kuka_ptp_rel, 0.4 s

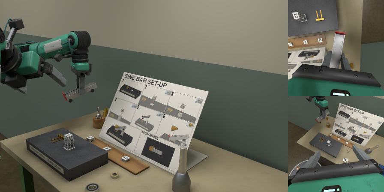R joints 68 40 -36 138 -101 86 14, 450 -77 1148, 43 64 -63, 90 -38 23, 110. L joints 85 57 -71 108 -87 105 -114, 545 312 1019, -3 -1 -100, -27 96 -1, 30. Torso joints 587. Base. Camera 555 -829 1343, 22 93 -30, 98 -22 2

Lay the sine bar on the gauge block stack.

L: PTP_REL {A1 0.34, A2 -2.17, A3 0.88, A4 5.80, A5 -0.36, A6 -0.24, A7 -8.94}
L: GRIP(17.1)
